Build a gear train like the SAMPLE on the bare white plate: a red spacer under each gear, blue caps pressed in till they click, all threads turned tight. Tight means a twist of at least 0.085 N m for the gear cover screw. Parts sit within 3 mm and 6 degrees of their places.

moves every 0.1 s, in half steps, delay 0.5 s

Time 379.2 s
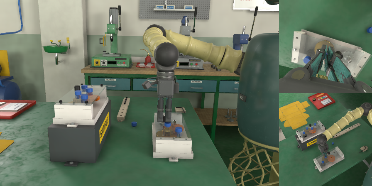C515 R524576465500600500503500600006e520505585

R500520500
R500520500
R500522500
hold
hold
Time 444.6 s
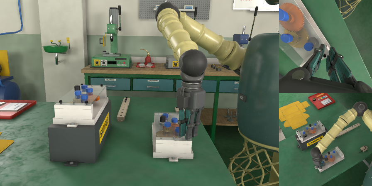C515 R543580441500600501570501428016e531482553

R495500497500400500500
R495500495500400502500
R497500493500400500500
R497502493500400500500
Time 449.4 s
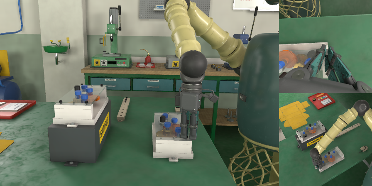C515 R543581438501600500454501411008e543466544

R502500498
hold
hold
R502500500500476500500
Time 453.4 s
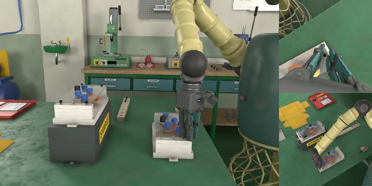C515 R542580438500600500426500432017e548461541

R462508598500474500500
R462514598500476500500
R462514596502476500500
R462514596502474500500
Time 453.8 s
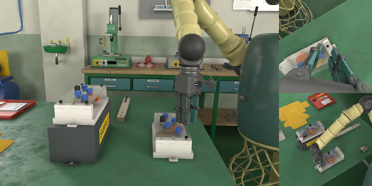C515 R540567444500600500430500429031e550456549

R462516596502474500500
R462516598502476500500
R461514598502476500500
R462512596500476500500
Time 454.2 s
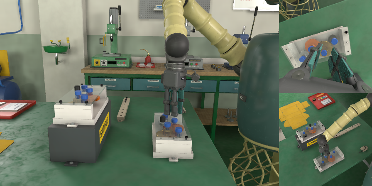C515 R532568465500600500445500417031e545458570

R464514596500476498500
R464514596502476500500
R462514596502476500500
R462514596502476500500
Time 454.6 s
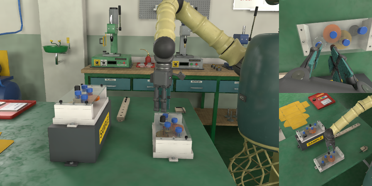C515 R523572487500600500462500407031e543463591

R462514598502476500500e516538586
R462514596502476500500
R462514596502476500500
R462514596502476500500
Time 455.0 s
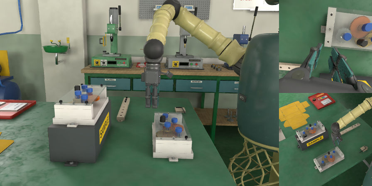C515 R513575511500600500483500402031e544471617

R464514596500476500500
R464514596500474500500
R462514596502474500500
R462514596502476500500
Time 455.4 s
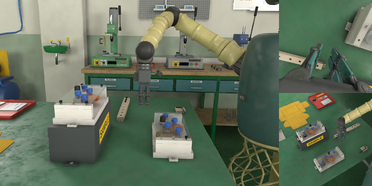C515 R506578530500600500499500400031e547478632

R462514596502476500500e530538558
R462514596502476500500e529540554
R462514594502476500500
R466512587502478500500
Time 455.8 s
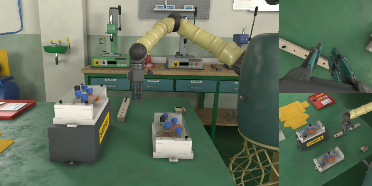C515 R497581552501600500519500402031e554486649

R474508572502482502500
R480506551502486502500
R490504526
hold
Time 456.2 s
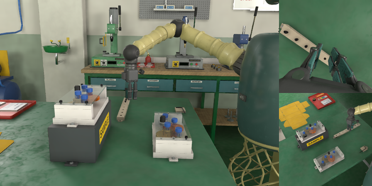C515 R489584573501600500537500407031e561494661

hold
R501498496500500500500
hold
R500500498500500500492
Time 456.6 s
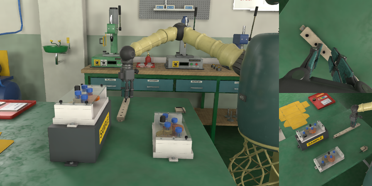C515 R483586588500600500549500413031e566499669

R500510498
R503522497
R503528497
R500526498
R500516500
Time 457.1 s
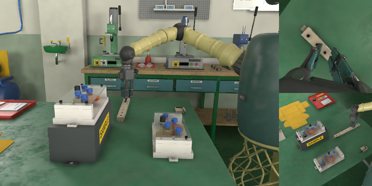C515 R483586588500600500549500413031e566500669

hold
hold
R500498498500500500478
hold
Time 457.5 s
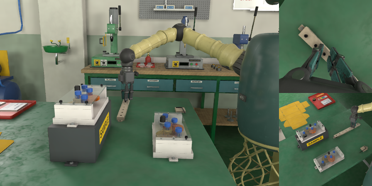C515 R483591587500600500549500413023e565501669

hold
hold
hold
hold
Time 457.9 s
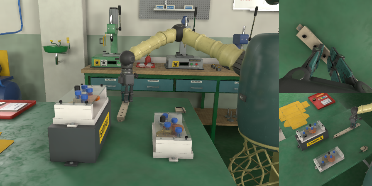C515 R483593587500600500549500413023e565501668

R500476498
R503454497
R507438485500496500500
R510436474500486500500
R513448462500462500500
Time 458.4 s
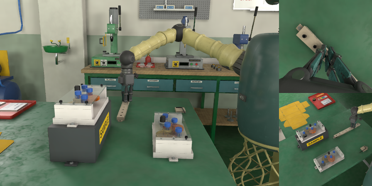C515 R483593587500600500549500413009e565501668

R518470457500438498500
R522484450500428498500e483502486
R523490442500426500500
R524494438500426500500
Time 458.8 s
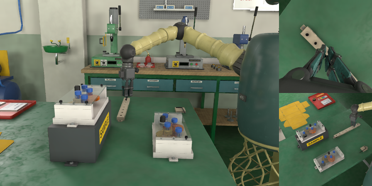C515 R484582585500600500551500414009e566498669

R527496436500426500500
R527496436498426500500
R527496436498426498500
R526498438500428498500
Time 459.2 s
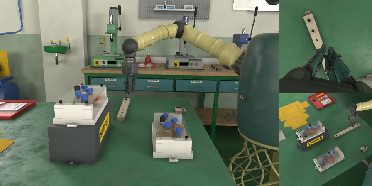C515 R488576575500600501584500446009e564496666

R527496436500426500500
R527496436498426500500e473506473
R527496436498426500500e472508471
R526498438498426500500e472504469
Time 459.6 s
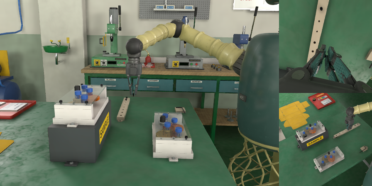C515 R494575561500600501600500501009e559495661

R527496436498426500500e471502465
R527496436500426500500e470504462
R526496438500426500500
R526496438500428498500
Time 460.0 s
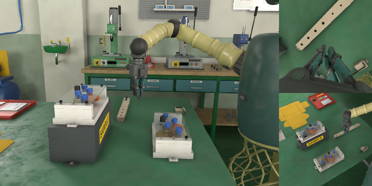C515 R500574548500600501583500555009e553495654

R527496436498426498500
R527496436498426500500
R526498438500426500500
R526496438500426500500
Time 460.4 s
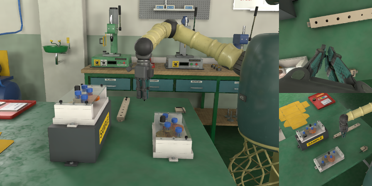C515 R506574534500600501540499592009e547495646

R527496436498426500500
R526496438498428500500
R523498444498432500500e473516455
R519498453498444500500e478514462
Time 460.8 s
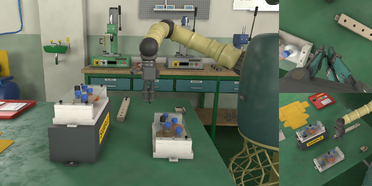C515 R512573520500600501484499599009e540496636

R516498467500460500500e484510472
R508498483500480500500e493504486
R503500495
hold
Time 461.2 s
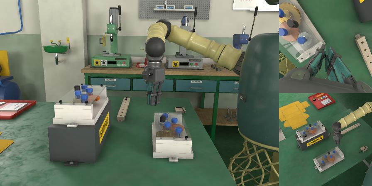C515 R517572506500600501433499574009e534497625

hold
R503510503
R506522508
R506524508
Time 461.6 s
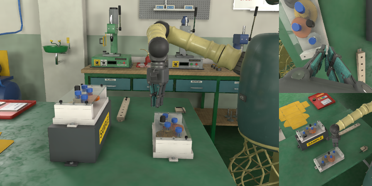C515 R520572500500600501417500555009e530499619

R505518505
R503516503
R502514500
R500514500
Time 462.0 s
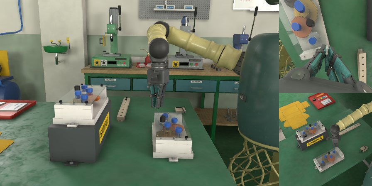C515 R521574501500600501417500556009e530500620

R500512500
R500508498
hold
hold
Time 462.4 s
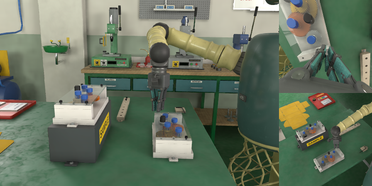C515 R521578502500600501417500556009e530501620

R500504500500526500500
R498504502500554500500
R497504503500576500500
R497504505500594500500
R499504506500602500500
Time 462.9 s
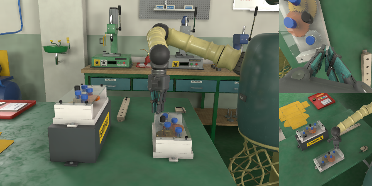C515 R521579502500600501417500556009e529502620

R498504508502602500500e509476498
R501504506502602500500
R503504507502602500500
R503504507500602500500
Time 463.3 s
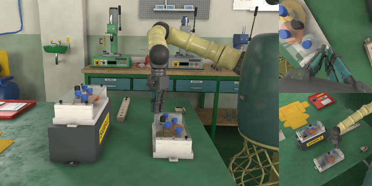C515 R521579503500600500450500587009e531498620

R505502507500602500500
R505502505502602498500
R507502504502602498500
R507502504502602500500
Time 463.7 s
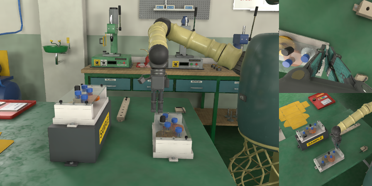C515 R520579504500600500516500599009e533493620

R508502502502600500500
R508502500500600500500
R508500500500602500500
R507500497502606498500
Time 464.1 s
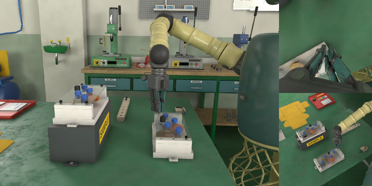C515 R521580506500600500581500559009e536486619

R507498495502606498500
R505498495500606500500
R506498493500606500500
R504496493502606500500
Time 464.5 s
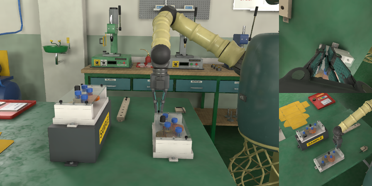C515 R523580506500600500599500486009e540477616

R502496492502606500500
R500496492500608500500
R498494491500610500500
R495494493502610500500
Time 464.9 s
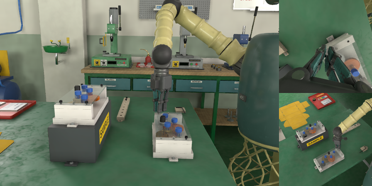C515 R524580505500600500557500418009e545466609

R495494493502600502500
R495492495502580502500
R497492497502550502510
R498492500502522502507
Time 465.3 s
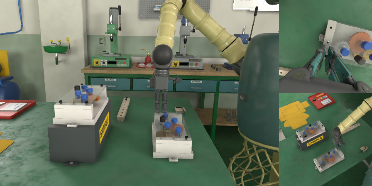C515 R525580503501600500469500405009e553452596

hold
hold
R500502498500498500500
hold
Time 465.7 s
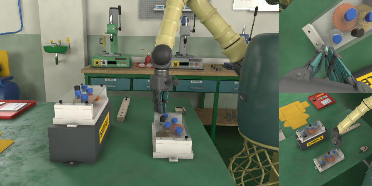C515 R524580502501600500418501443009e558445586

hold
hold
R502500502500474500500
R503500503500446500500
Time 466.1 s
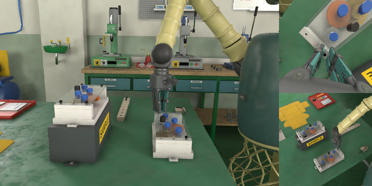C515 R524579502500600501413500451016e560443584

R505502505500420500500
R505502505500402500500
R505502507500394500500
R502500509500392500500
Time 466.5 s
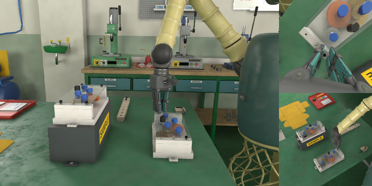C515 R524579502500600501414500448016e560443584

R500500508500392500500
R498500508500392498500
R497500505500394498500
R495502505498396500500
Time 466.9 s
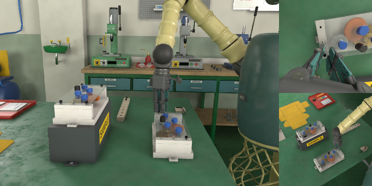C515 R525579503500600501464501407016e554451595

R495502505498398500500
R495500503500398500500
R494500501500398500500
R492502500500398500500
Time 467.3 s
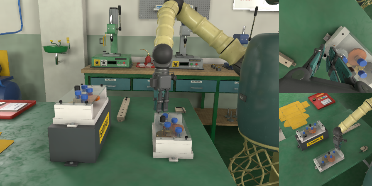C515 R524579505500600501545501411016e546464607

R492502500500396500500
R494500499500396500500
R495500497500398500500
R495502495500398500500
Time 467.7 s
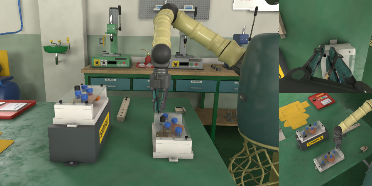C515 R523579506500600501595500469016e541475615

R495502493500396500500
R496500491500396500500
R498500491500398500500
R500500492500398500500
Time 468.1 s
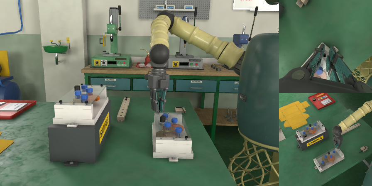C515 R521579506500600501588499547016e537484619

R500500492498396500500
R502502492500396500500
R504502493500402500500e488532499
R506500493500420500500e491528504
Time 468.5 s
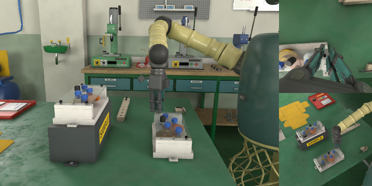C515 R520579504500600501528499596016e534492620

R505500497500442500484
R502500498500470500500
hold
hold
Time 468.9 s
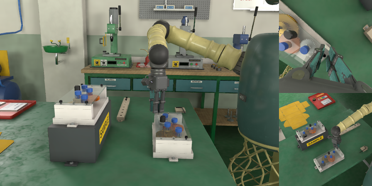C515 R520579503500600501452499588016e531498620

R498498500500510500500
R498498500500532500500
R498498502500558500500
R495498503500582500500
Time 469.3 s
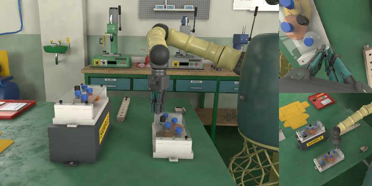C515 R521579502500600501424500565009e529502620

R497498505500596500500
R496498507502600502500
R498498508502602500500
R500498508502602500500e510474500
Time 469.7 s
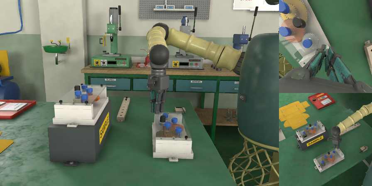C515 R521579503501600501436500576009e530502620

R500498508502602500500
R503498507502602500500
R503498507502602500500
R505496505502602500500
